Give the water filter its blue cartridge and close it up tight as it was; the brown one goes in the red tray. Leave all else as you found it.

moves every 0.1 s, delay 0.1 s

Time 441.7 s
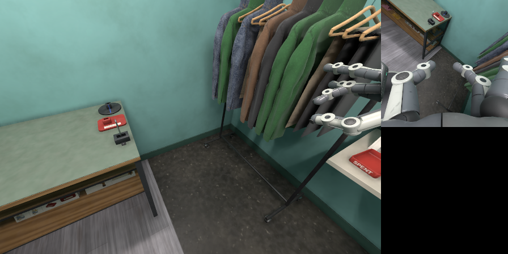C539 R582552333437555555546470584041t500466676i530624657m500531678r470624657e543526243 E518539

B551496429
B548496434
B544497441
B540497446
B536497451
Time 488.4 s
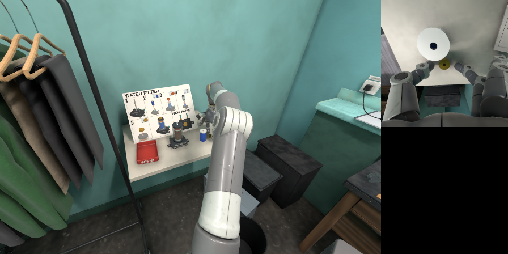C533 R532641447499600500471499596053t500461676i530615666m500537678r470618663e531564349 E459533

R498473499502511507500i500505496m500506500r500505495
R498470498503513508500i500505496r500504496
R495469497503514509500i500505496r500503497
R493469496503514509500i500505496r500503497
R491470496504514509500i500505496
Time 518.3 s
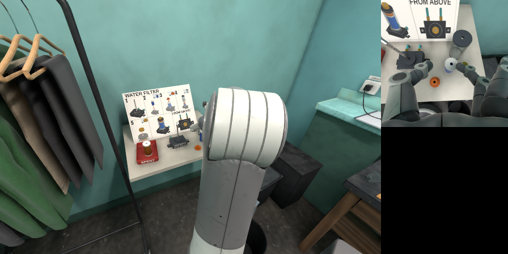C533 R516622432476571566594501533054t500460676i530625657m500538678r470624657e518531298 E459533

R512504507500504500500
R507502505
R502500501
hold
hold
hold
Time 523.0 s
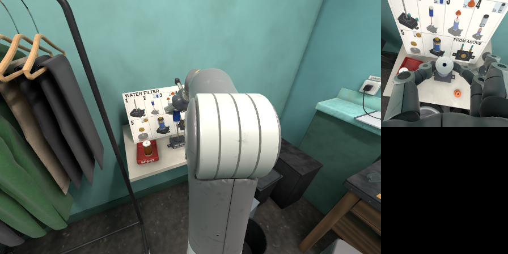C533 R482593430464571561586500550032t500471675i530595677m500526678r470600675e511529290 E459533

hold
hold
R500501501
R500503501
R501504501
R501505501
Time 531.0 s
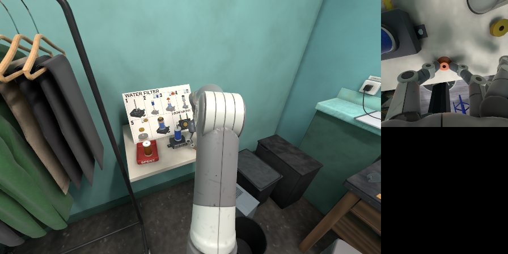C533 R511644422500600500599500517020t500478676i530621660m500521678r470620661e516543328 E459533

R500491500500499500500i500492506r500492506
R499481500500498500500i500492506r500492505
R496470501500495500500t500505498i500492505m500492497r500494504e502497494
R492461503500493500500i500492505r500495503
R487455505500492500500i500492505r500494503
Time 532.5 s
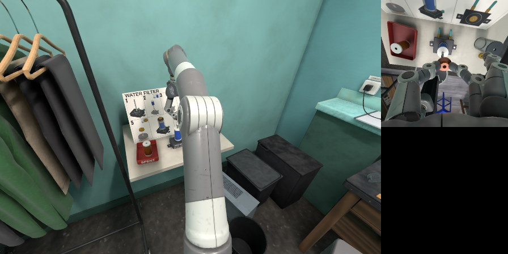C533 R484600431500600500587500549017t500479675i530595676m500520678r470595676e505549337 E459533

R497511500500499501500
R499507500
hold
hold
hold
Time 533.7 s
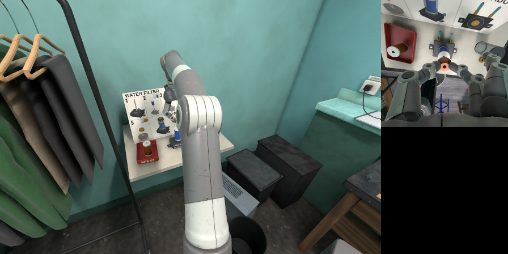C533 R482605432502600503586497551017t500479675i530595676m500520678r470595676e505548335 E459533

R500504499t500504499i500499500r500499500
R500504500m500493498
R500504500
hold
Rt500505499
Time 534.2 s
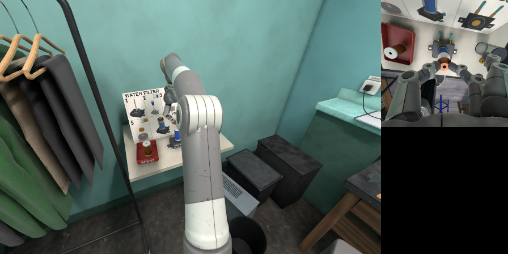C533 R482607432502600504586496550016t500479675i530594676m500519677r470594676e505547335 E459533

hold
hold
hold
R500505500
R500511500
R500513500e505500501
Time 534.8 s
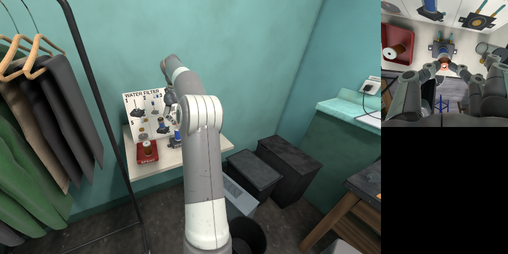C533 R482609432503600504586496550016t500479676i530594676m500519677r470594676e505547334 E459533

R500512500
R501510500
R500508500t500504499m500494499
R500505500t500501500m500498500
Rt500499500m500501500
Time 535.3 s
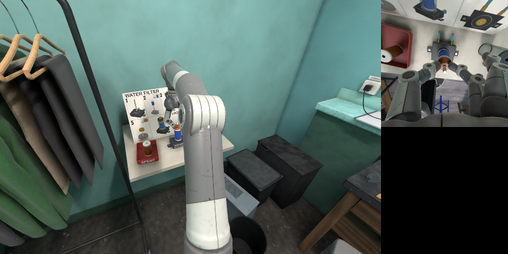C533 R482615432502600504586496550016t500479676i530594676m500519678r470594676e506547335 E459533

Rt500498500m500502500
Rt500496500m500503500
Rt500495500m500504500
Rt500493500i500514492m500506500r500514493
Ri500520489m500505500r500520489
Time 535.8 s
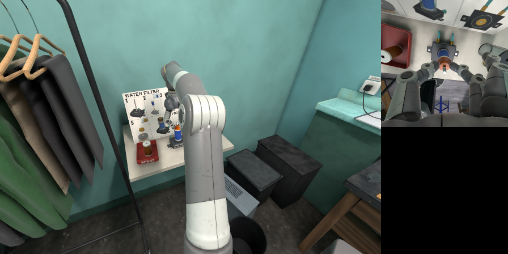C533 R482615432502600504586496550025t500475676i530595676m500523678r470594676e507547335 E459533

Ri500520488m500504500r500522486
R500499500t500497500i500517488m500503500r500516489
R500492500t500489500i500511491m500511500r500512491
R500482500501500501500t500481500i500508494m500518500
R502470500506502503500m500516500r500503497
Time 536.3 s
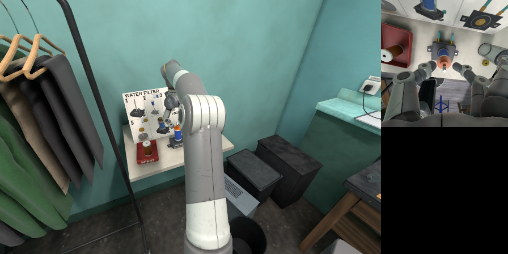C533 R482611432502600504586496550050t500462676i530623658m500536678r470623658e506547334 E459533

R504461500510503505500i500502499
R507457501512503506500r500501499
R511459504511504506500
R514470506509503505500i500501499
R515481507507502504500
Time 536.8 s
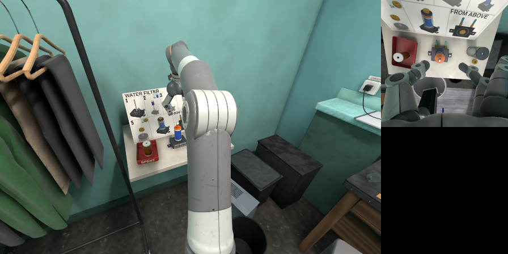C533 R485592434494597522589496544070t500452676i530623658m500545678r470625657e509540324 E459533

R513490508506502503500i500502498
R514497508505502502500
R520504510507502503500
R527510515509502505500
R533519517511503506500i500503497
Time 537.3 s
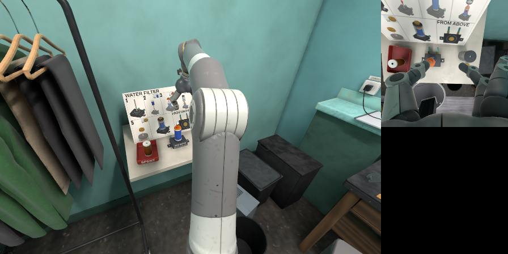C533 R495589440489593535591496541070t500452676i530623659m500546678r470625657e513538319 E459533

R535527518513504506500
R534533517514505507500
R531534516514504507500e517497490
R527532514513504506500
R523528512511503505500
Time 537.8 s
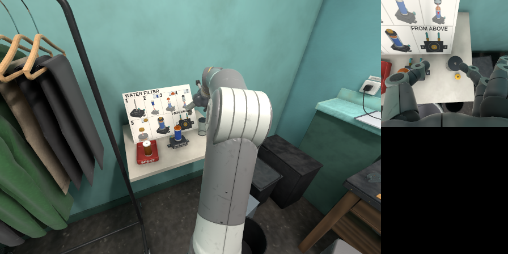C533 R513605450481581556594498534070t500452676i530622659m500546678r470625657e521536313 E459533

R515520508508502504500
R510514505505502503500
R508512503504502502500
R507511504504502501500
R505507503503501501500
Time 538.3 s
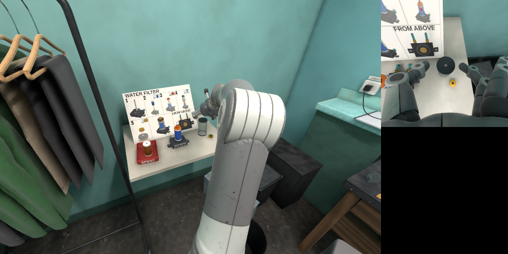C533 R520614454479572566596500530070t500452676i530622659m500546678r470625657e526537313 E459533

hold
hold
R499500499
hold
hold
hold
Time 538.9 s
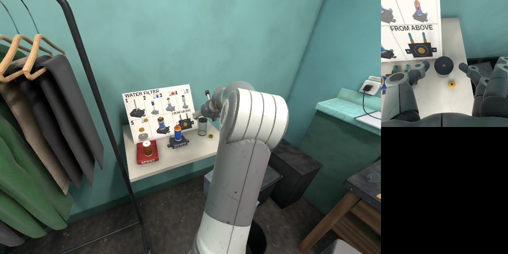C533 R521615454479571568596500529070t500452676i530622659m500546678r470625657e528537313 E459533

R499508503
R498515505
R498519505
R498519504t500504500i500502498m500496500
R498517502t500512500m500489500
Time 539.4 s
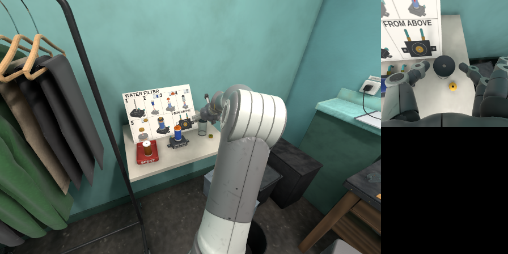C533 R520622456479571568596500529070t500452676i530622659m500546678r470625657e529538316 E459533

R499514501t500503500i500502498m500495500r500499501
Rt500502500i500503497r500500499
R501502500t500502500m500499500r500500499
Rt500506499i500502498m500493499r500499501
Rt500504500i500504497m500497500r500501499
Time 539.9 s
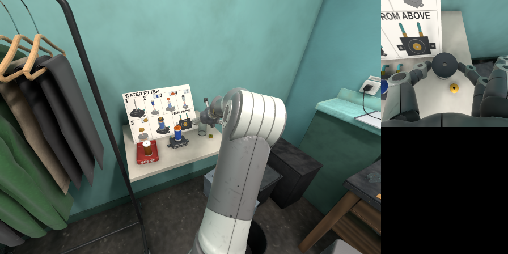C533 R520627456479571568596500529057t500458676i530621660m500539678r470624657e530540318 E459533

Rm500497500r500501500
Rt500505499i500501499m500493499r500497503
R500498500t500509498i500495504m500487497r500493506
R499491500500499500500t500510498i500493506m500486497
R498481499t500511498i500492506m500485497r500492506
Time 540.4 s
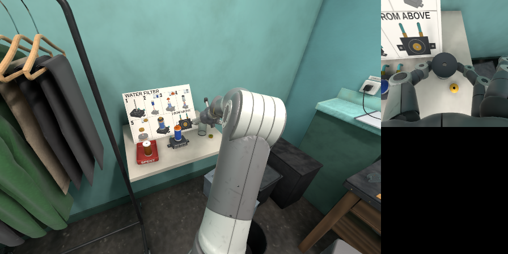C533 R520626456479571568596501529050t500461676i530621661m500535678r470620661e530540318 E459533

R496471496500498500500i500492506r500492506
R492463494500496500500i500492506r500492506
R486458490500495500500i500492505r500492505
R480458486500495500500i500492505m500485496r500492505
R474461482500495500500i500493504r500492505
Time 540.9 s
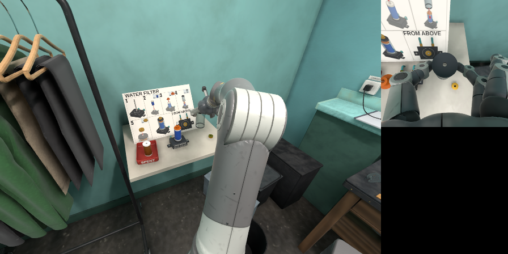C533 R514608453475570566594500535050t500462676i530608670m500535678r470608669e526536312 E459533

R472464480500495500500t500509498i500492504r500492505
R469467479500495500500
R467470478499495500500i500494503r500496502
R466474477499495500500i500494503
R466478476500495500500
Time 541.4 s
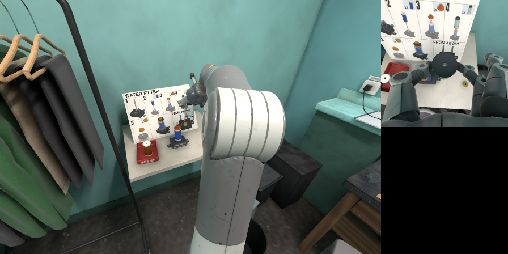C533 R498589441469571564590500544050t500462676i530598675m500535678r470599675e518531300 E459533

R468484478500495500500r500498501
R472491482500496500500
R482499488500497500500
R490504492
R495508497499499501500
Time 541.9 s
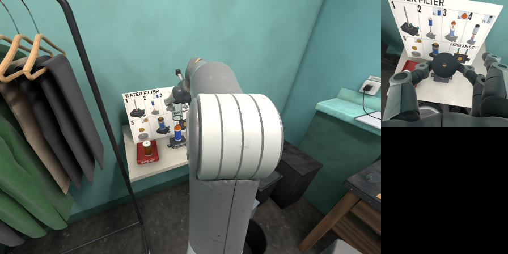C533 R483584431465571562587499550050t500462676i530595676m500535678r470597676e512529290 E459533

R498510499
R500507500
hold
hold
hold
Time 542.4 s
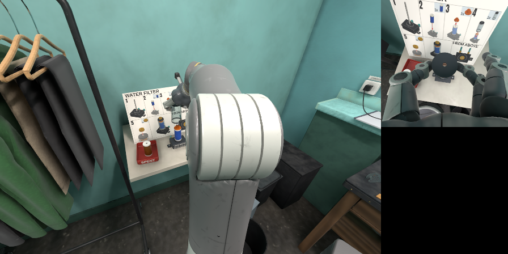C533 R482587431464571561586501550050t500462676i530595676m500535678r470597676e511529290 E459533

hold
R501508500
R501518500
R501529500
R500536500
R500539500
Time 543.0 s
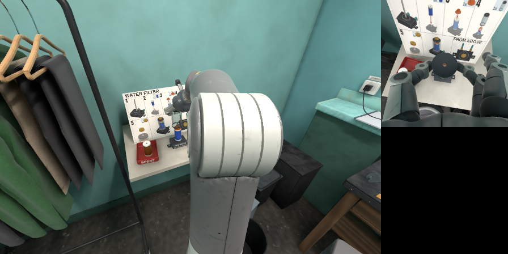C533 R483597431464571561586501550050t500462676i530595676m500535678r470597676e512529291 E459533

R500537500
R500528500
R500518500
R500508499
hold
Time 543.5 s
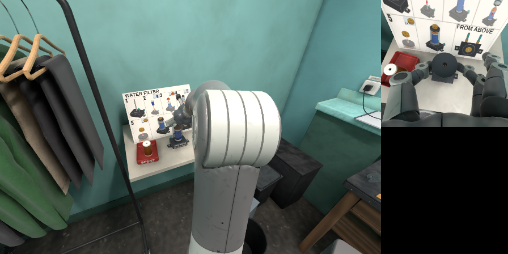C533 R482612431464571561586501550050t500462676i530595676m500535678r470597676e514530296 E459533

hold
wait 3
R501501500
R501503500
R500504499
R500504499
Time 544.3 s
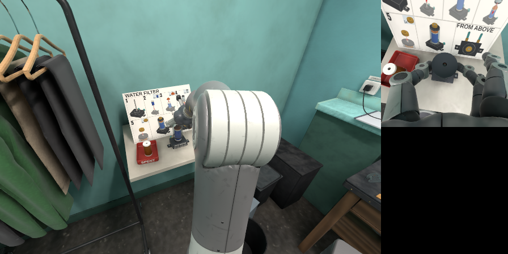C533 R483613431464571561586501550050t500462676i530595676m500535678r470597676e514530296 E459533

R500505500
R500505500
R500506500
R500507500500498500500
R501508501500494500500
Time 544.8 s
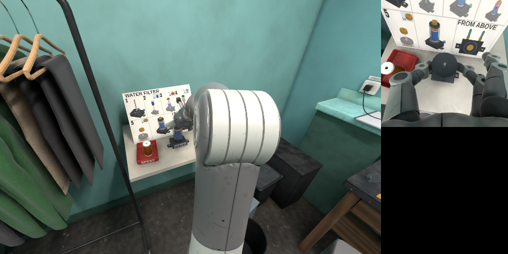C533 R483616431464571561586501550050t500462676i530595676m500535678r470597676e514530297 E459533

R502507501500490500500
R501505501500488500500
R501503501500488500500
R501504501500488500500
R501504500
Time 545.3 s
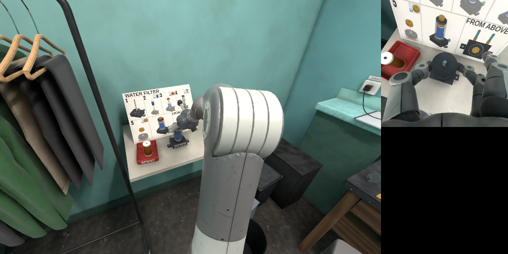C533 R483619431454571554576500565050t500462676i530595676m500535678r470597676e519532303 E459533

R500505499500503500500
R499504499500510500500
R498504498499513500500
R498504499499513500500
R498503499500511500500
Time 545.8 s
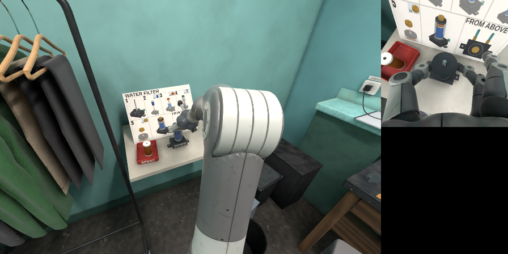C533 R483620431457570556580500560050t500462676i530595676m500535677r470597676e518532302 E459533

R499503499500508499500
hold
R500503500
hold
hold
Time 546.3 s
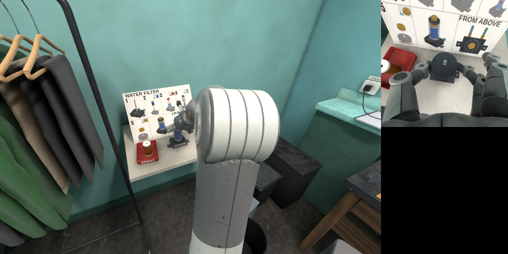C533 R483620431464571561586500551050t500462676i530595676m500535677r470597676e515531299 E459533

R500500500500500500500
hold
hold
hold
R500500500
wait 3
R500502500t500507499m500489498
R500504500499501501500t500502500m500497500
Rt500499500m500501500
Rt500498500m500502500
Rt500497500m500503500
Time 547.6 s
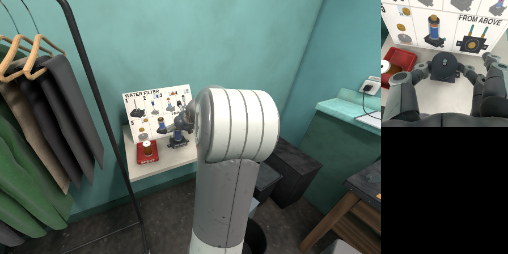C533 R483620431464571561586501550052t500461676i530595676m500536678r470597676e515531299 E459533

R500499500t500495500i500502499m500504500r500502499
R500491500t500491500i500516492m500508500r500514492
R500482501t500504500i500530480m500496500r500527481
R501474501500497498500t500505500i500525482m500495500r500524483
R502470501499494496500t500507500
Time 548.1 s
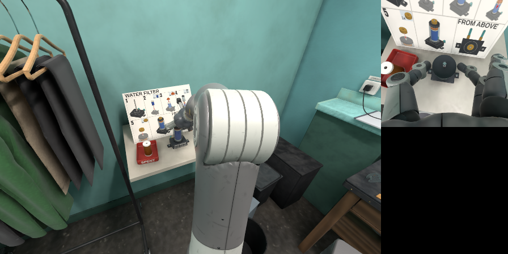C533 R483615431464571560586501551059t500457676i530616665m500540678r470615665e514530297 E459533

R505474502498492495500t500504499i500506495m500495499r500504497
R507482503497491494500t500503500i500506495m500497500r500501499
R508490504498493495500t500505500m500496500
R508494503499495497500t500501500m500499500
R511495503498493496500t500505499i500499501m500492499r500499500
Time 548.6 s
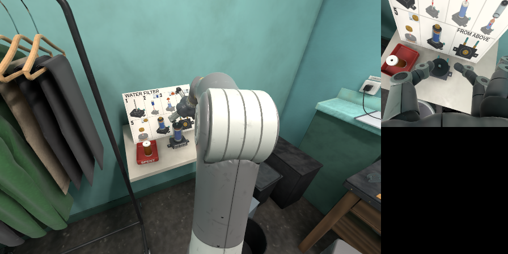C533 R486605432463576553578495562046t500464676i530624658m500533678r470623659e515531298 E459533

R516496506498491495500t500501500i500501499m500499500r500502498
R522499509497489493500t500505499i500499501m500494499r500501499
R525502509496487492500t500501501i500501499m500502501r500503497
R526506510496486491500r500505496
R526509510497485491500
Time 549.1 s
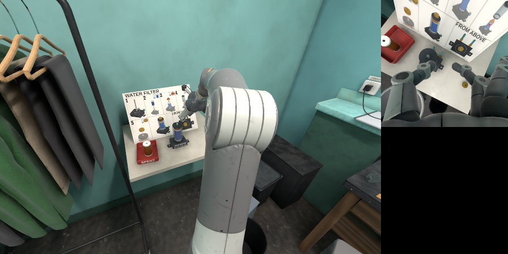C533 R497604435463583541563490577039t500467676i530623658m500529677r470619662e520534307 E459533

R525511509497485491500i500502498
R525512509496486491500m500501500r500504496
R523514509496486491500
R522515509497485491500i500503497r500503497
R522516508497485491500r500504496
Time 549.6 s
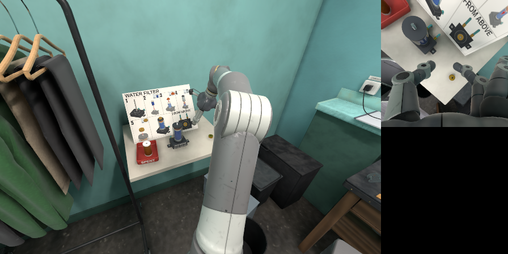C533 R511611440469592525536487593042t500466676i530623659m500531678r470621660e526541323 E459533

R522517508496486491500
R520518508496486491500
R519518508497486490500
R519519507497486490500e505518521
R518521506497486491500
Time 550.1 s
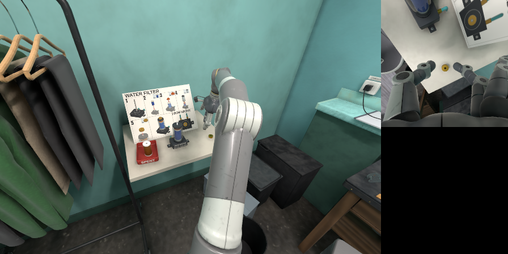C533 R523621444480597511506490599042t500466676i530622659m500531678r470622660e530551336 E459533

R517522506497486491500r500505496
R513521506497486491500
R510519504497488492500r500503497
R508516502498491494500
R504511502499494496500
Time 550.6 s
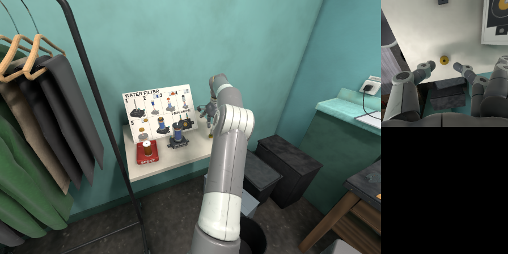C533 R531633447493600502480497598042t500466676i530622659m500531678r470625656e530560346 E459533

R502509501499495496500
R501509501499496497500
R501508500499496497500
R501505500
hold
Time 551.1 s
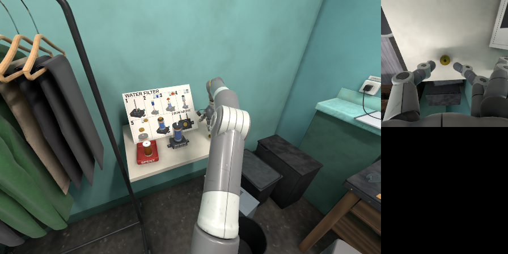C533 R532638447499600500471500596042t500466676i530622659m500531678r470625656e529563349 E459533

R500500500500500500500
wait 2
R498506500
R498512501t500505500i500502498m500496500
R498515501t500506500m500490500
R500512500t500506500m500494500
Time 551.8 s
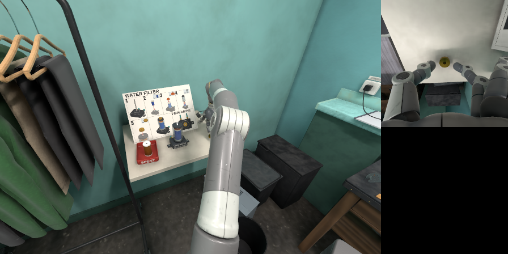C533 R532641447500600500471500596040t500467676i530622659m500531678r470625656e529564349 E459533

R500507499t500506500m500495500
Rt500501500m500499500r500499501
Rt500504499i500502498m500494499r500497502
Rt500507498i500498501m500489497r500493506
Rt500508497i500494505m500487496r500493506
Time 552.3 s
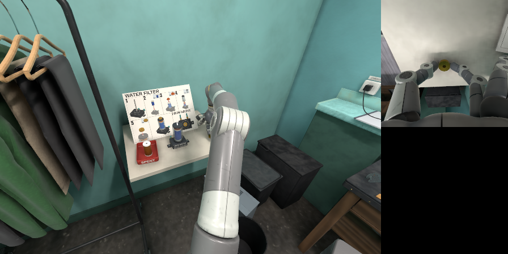C533 R532644447500600500471500596027t500473676i530621660m500523678r470624657e529564349 E459533

Ri500493506m500489496r500492506
R500498500t500508497i500494504m500489496r500492506
R500492500500498500500t500508498i500495503r500492506
R500485500500495500500i500495503r500492505
R499480500500491500500i500493504r500492505
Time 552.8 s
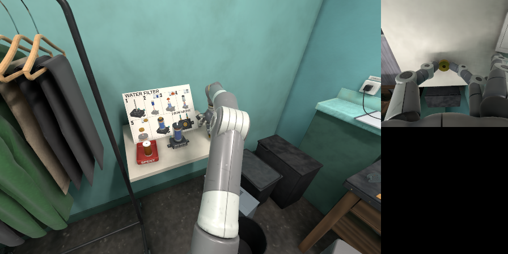C533 R532643447500600500470500595023t500475675i530610668m500521678r470613666e529564349 E459533

R497477499500487500500i500492505r500492505
R495475498500484500500i500493504r500492505
R494475498500482500500i500495503r500492504
R492476497500482500500
R491476497500483500500i500498501r500496502
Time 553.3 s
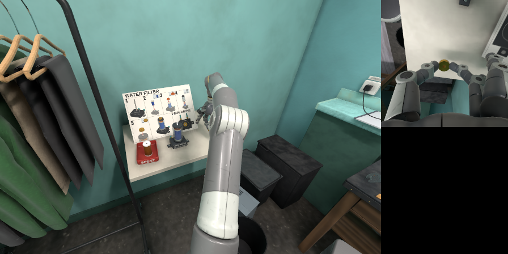C533 R530630447499600500446500584023t500475676i530601674m500521678r470600674e527562348 E459533

R489476496500483500500r500497501
R487477496499482500500
R486479496499482500500
R485480496500483500500
R484480494500483500500
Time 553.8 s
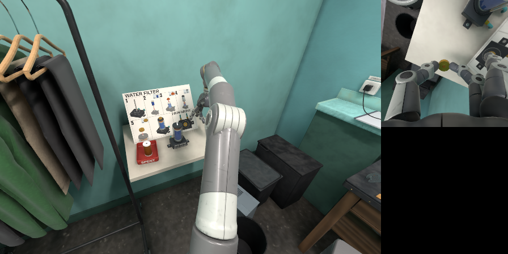C533 R523617445499600500420500560023t500475676i530599675m500521678r470595676e524560347 E459533

R482481494500483500500i500499500
R481482494500483500500
R481483494500482500500
R481484494500482500500i500497501
R479485494499483500500
